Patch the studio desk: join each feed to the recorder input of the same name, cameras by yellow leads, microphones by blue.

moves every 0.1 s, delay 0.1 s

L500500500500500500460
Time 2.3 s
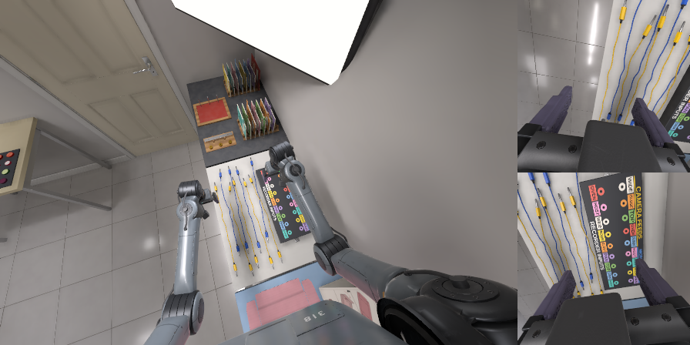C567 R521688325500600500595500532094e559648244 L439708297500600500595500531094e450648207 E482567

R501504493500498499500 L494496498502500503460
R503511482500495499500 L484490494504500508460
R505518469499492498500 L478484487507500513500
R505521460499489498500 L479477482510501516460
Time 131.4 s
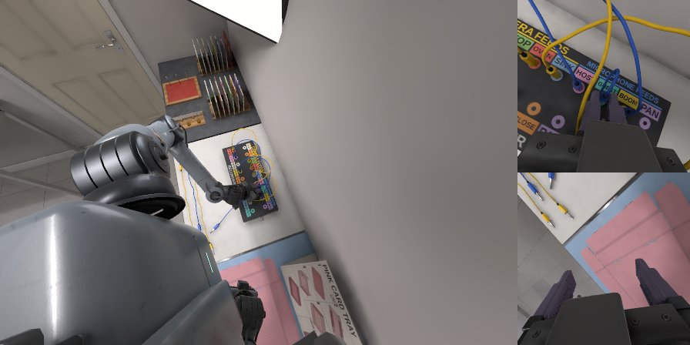C568 R479694211473596505595528485094e457627127 L499726318549579537562498422015e420624335 E564568

L500511500
L500511500
L500511500499500500500e505504499
L500512500
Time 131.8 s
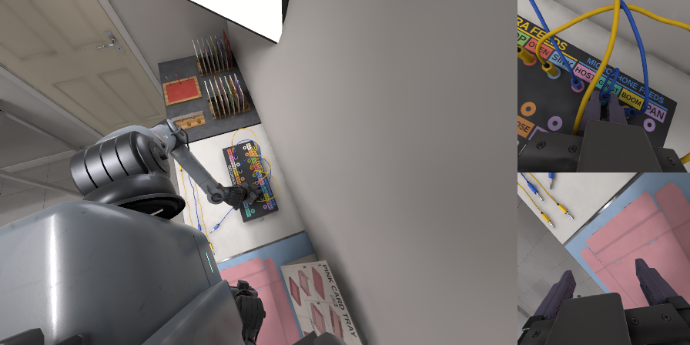C568 R479694211473596505595528485094e458627127 L499730318550578538562498422015e421626333 E564568

L500512500
L500513500
L500513499
L499512499
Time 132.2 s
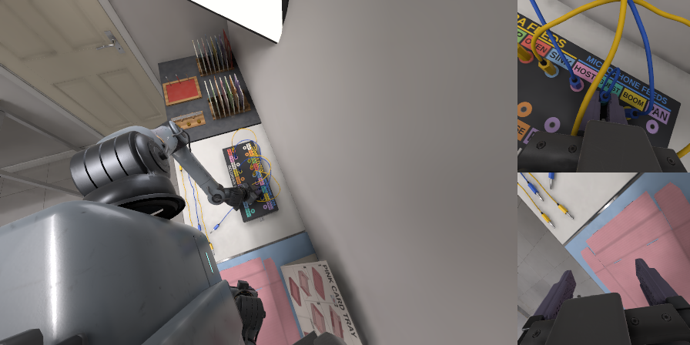C568 R479694211473596505595528485094e457627127 L500732318551578538562497422015e422627332 E564568

hold
hold
L500505500499500501500
L500501500500500500510
L500500500500500500506
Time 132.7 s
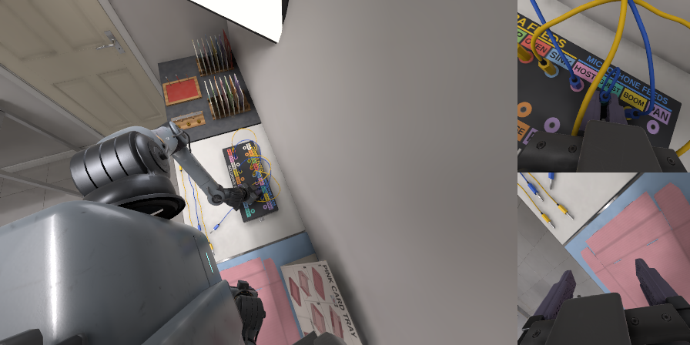C568 R479694211473596505595528485094e457627127 L500732318551577538562498422015e422627332 E564568

L500500500499500500500
hold
hold
L499498500500500502500
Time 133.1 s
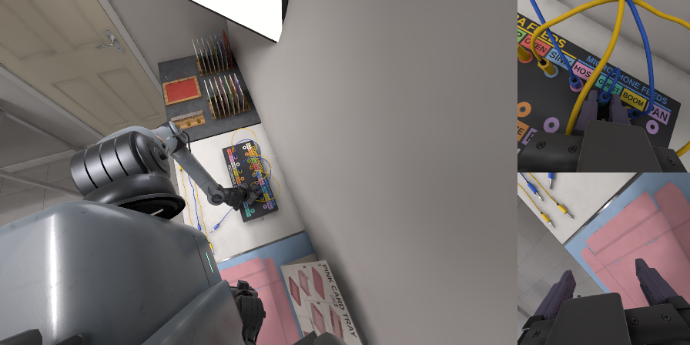C568 R479694211473596505595528485094e457627127 L500732318551577538563497422020e422627332 E564568

L499496500501500503500
L500496500501500502500
L500498500500500501500
hold
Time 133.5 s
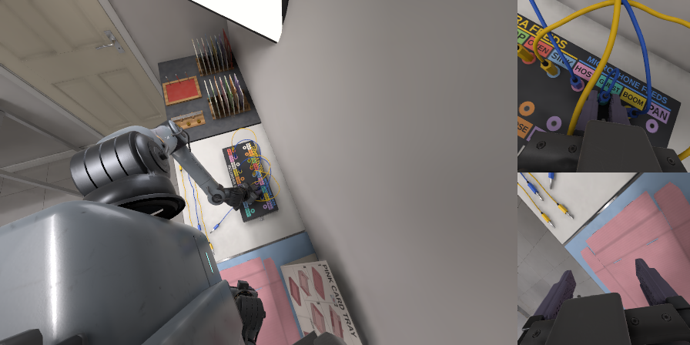C568 R479694211473596505595528485094e457627127 L499731318549578539563500422020e422627332 E564568

L500500501500500500480
hold
hold
hold
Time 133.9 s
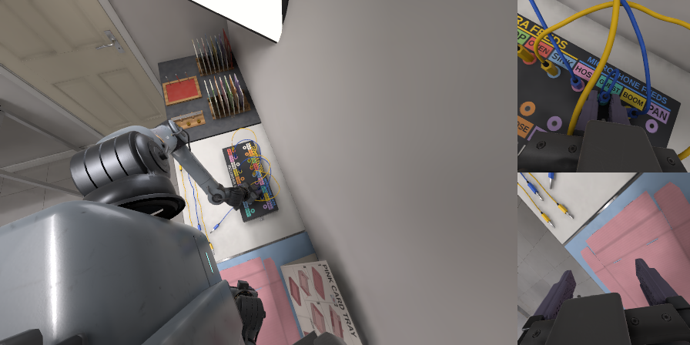C568 R479694211473596505595528485094e457627127 L499730318549578539563500422020e422627333 E564568

hold
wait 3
L500498499500501501500
L500495499
L500490499
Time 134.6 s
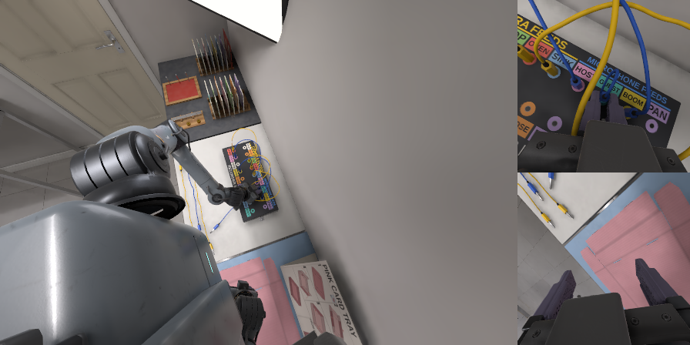C568 R479694211473596505595528485094e457627127 L499730318548579539562500422014e422626333 E564568

L500482499
L498476498
L494476495
L484484488
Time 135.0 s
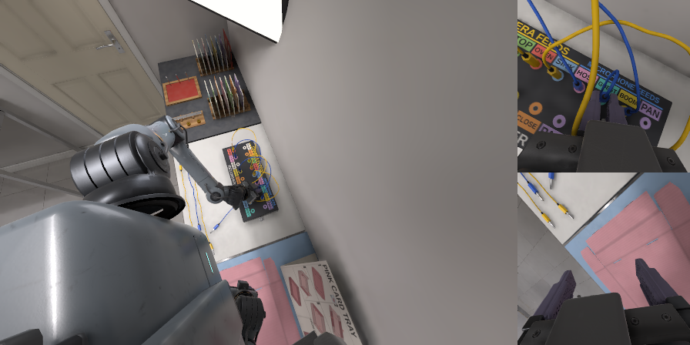C568 R479694211473596505595528485094e457627127 L499723318548579538562500422014e420623335 E564568

L476493482500500500500e493499497
L472497478
L472497479
L471497480
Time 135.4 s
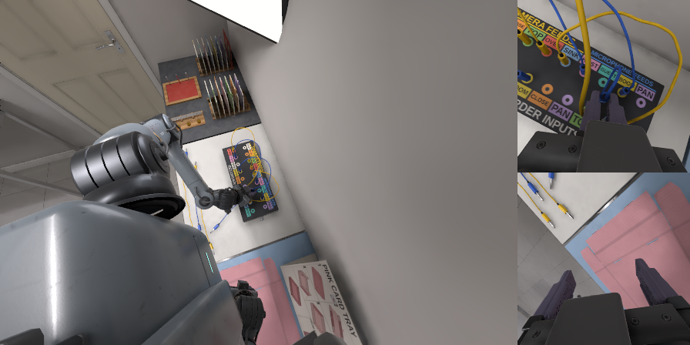C568 R479694211472596505595528485094e457627127 L490719311548579538562500421014e416622335 E564568

L470497482
L470497487
L471498492
L476499499
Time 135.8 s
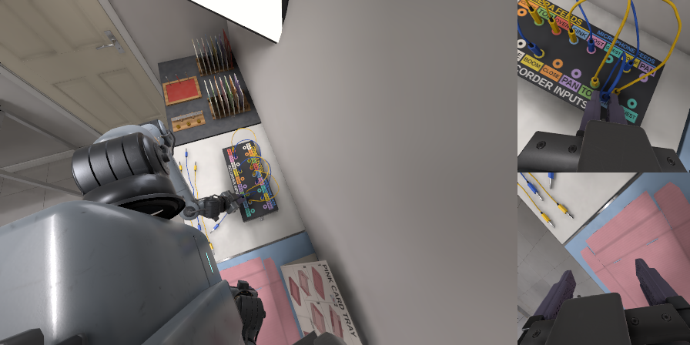C568 R479694211473596505595528485094e457627127 L477717303548579538562500421014e411623330 E564568

L482500504
L489500505
L493500502
L497500501
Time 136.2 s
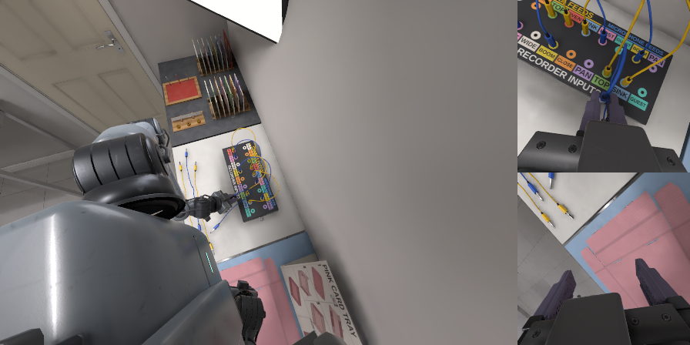C568 R479694211473596505595528485094e457627127 L469717303548579538562500421014e407620331 E564568

hold
hold
hold
L503500500
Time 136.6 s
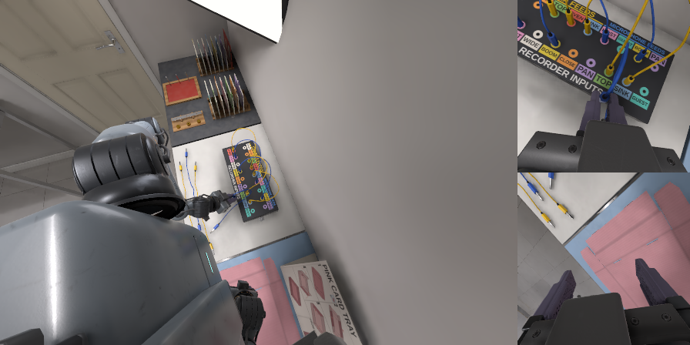C568 R479694211473596505595528485094e457627127 L468717303548579538562500422014e407620331 E564568

L505500501500501500500e505501503
L510500502500503500500
L515501503500504500500
L521501505500507500500
